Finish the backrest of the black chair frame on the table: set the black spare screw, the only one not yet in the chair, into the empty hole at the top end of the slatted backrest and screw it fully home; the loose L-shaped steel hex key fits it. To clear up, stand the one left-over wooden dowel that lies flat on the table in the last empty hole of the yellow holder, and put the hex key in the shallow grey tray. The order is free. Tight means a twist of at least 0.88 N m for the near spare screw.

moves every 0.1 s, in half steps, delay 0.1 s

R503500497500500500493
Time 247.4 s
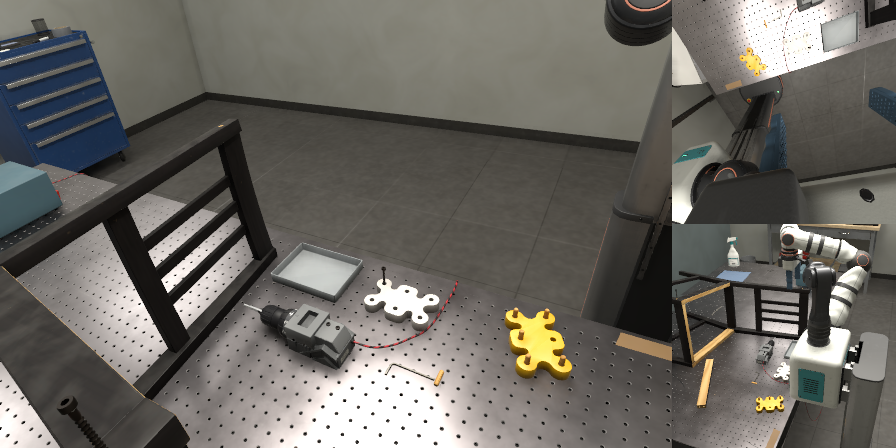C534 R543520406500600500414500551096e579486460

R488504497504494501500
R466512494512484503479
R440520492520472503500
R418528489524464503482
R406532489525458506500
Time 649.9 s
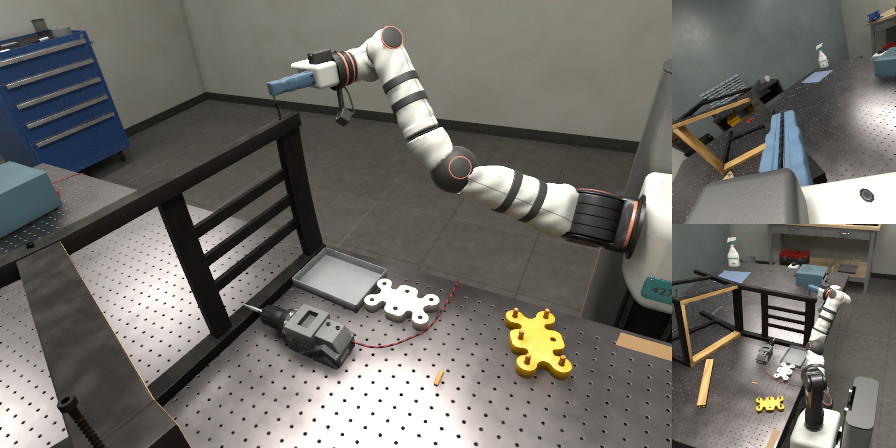C534 R464558449416499446446516583003e548595437

R504502499494486507500
R505504495500498502500
R504504493502502500500
R503502495
hold
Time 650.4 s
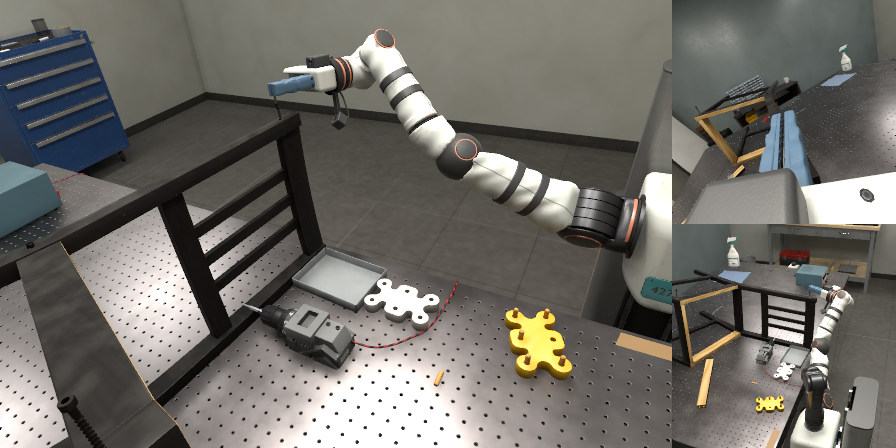C534 R465559449421493439439515577003e549595439

hold
R503504497500502500500
R503504497500506500500
R503504497500506500500
R505502497502504499500
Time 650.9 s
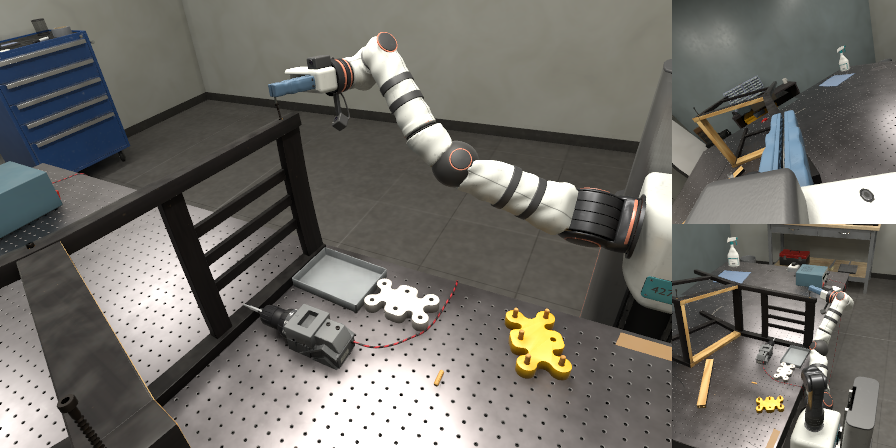C534 R465559450420493441440515579003e547599438

R505502497502504499500
R505502497503504497500
R503502497503504495500
R503500497503504495500
R505500497503502497500
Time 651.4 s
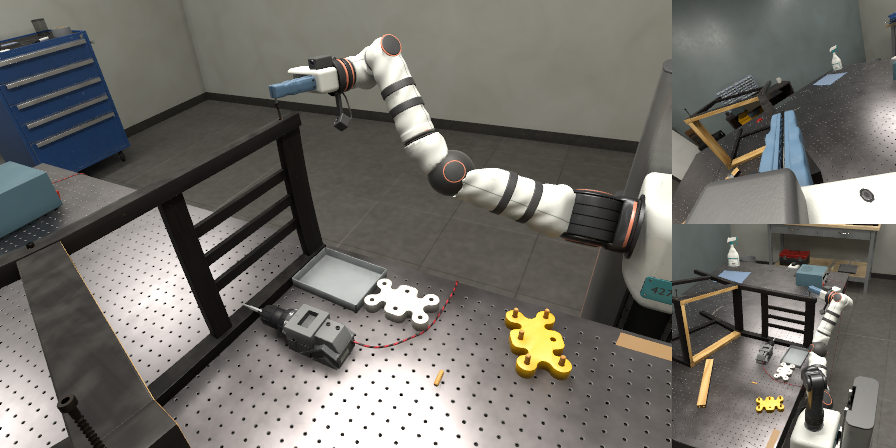C534 R465560449417497445445515582003e546601437

hold
hold
R502504499503500495500
R501506496507502489500
R501506496507504487500
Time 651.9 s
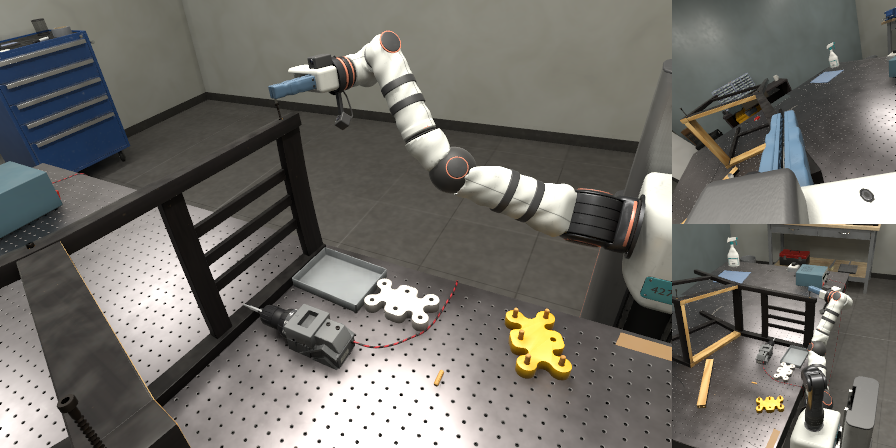C534 R465560449416501445446515583003e547596436

R501506496507506487500
R500506498509516488500
R498506500509528488500
R498508500509544490500
R500506500508556492500
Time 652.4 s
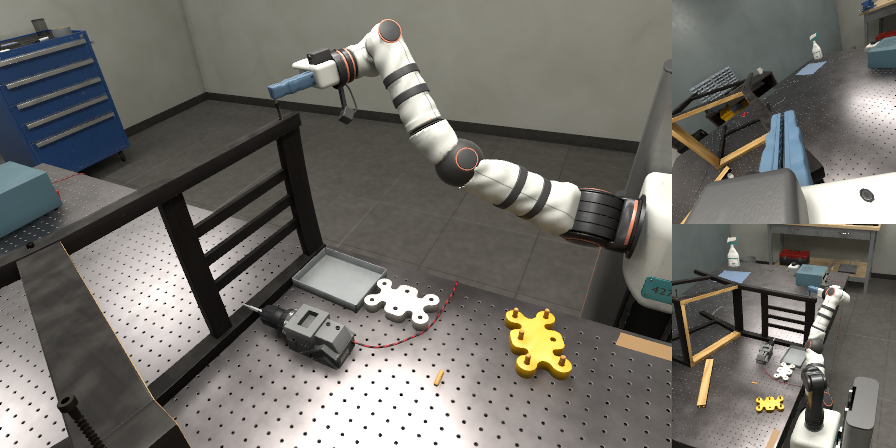C534 R464560449411512457458514590003e547596431

R500506500508562492500
R500506502509572490500
R499508504509582490500
R501508504509586490500
R501508504509580490500
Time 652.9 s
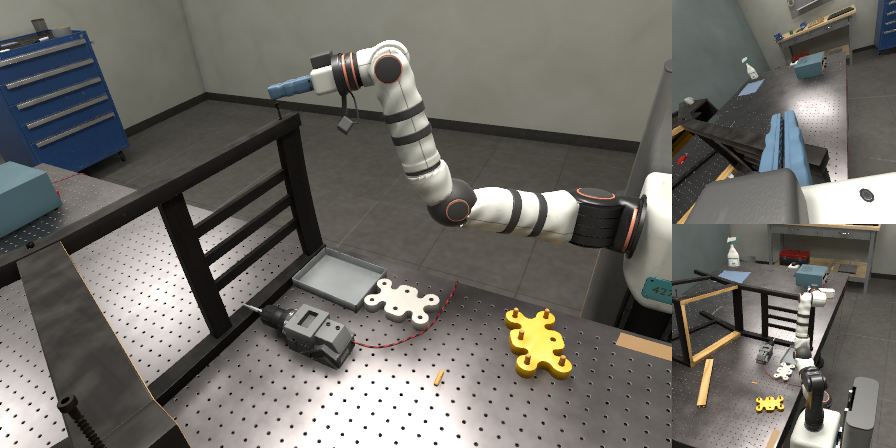C534 R464560450405519525527507596003e542607414

R501508504509566490500
R501508502506556491500
R501508502504550493500
R502506500501534494500
hold
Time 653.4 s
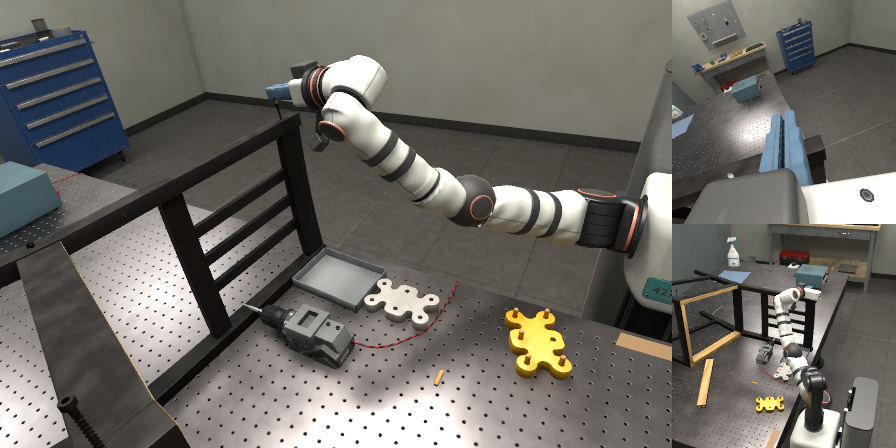C534 R464560451433520572573498569003e547595409

R502506500496490499500
R502506499496472501500
R502506499496466501500
R502506499496468501500
R503504497498474501500
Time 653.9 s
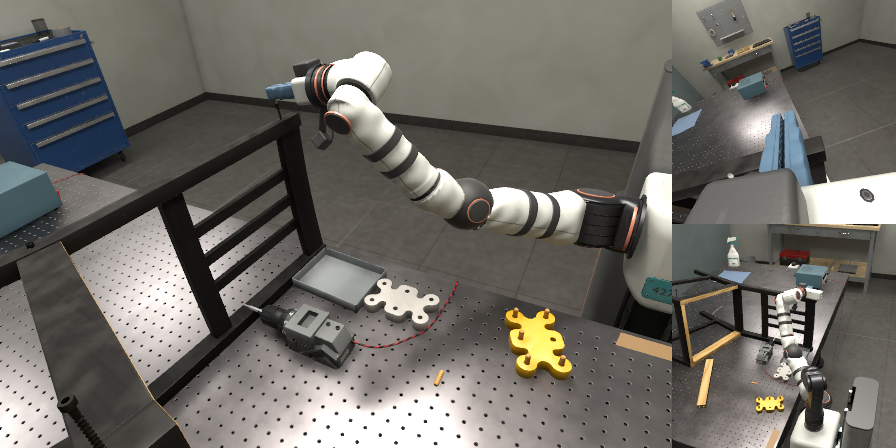C534 R464560451422521559561501580003e545602408

R503504497498478501500
R503504497498486500500
hold
hold
R502496499499498498500
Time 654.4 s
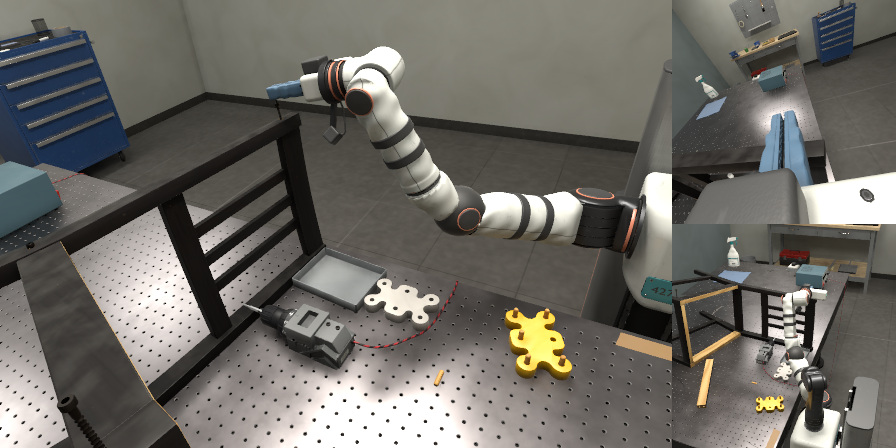C534 R464560450413520545546504589003e543606411

R502490499499490498500
R500492498493456503500
R501494496488420507500
R501494496489404514500
R507494496488404518500
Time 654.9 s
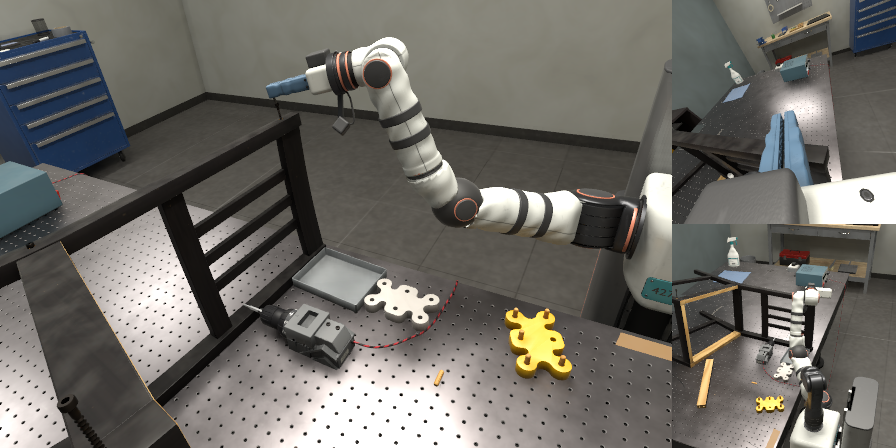C534 R463559450402519505507510599003e543604422

R509494496490426518500
R509494496490452518500
R507496496490464516500
R504498499491468514500
R505500503489468514500
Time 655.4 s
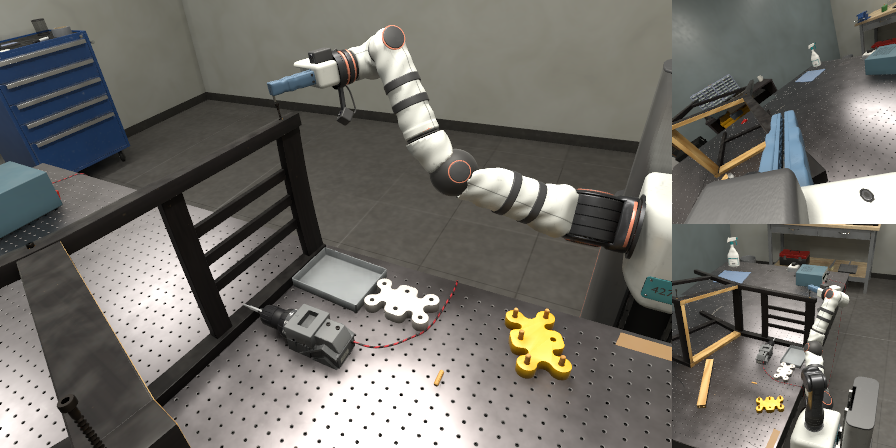C534 R464558449412503453454515587003e546598433

R506500499489474512500
R505502497
R505504495500500502500
hold
R503502495
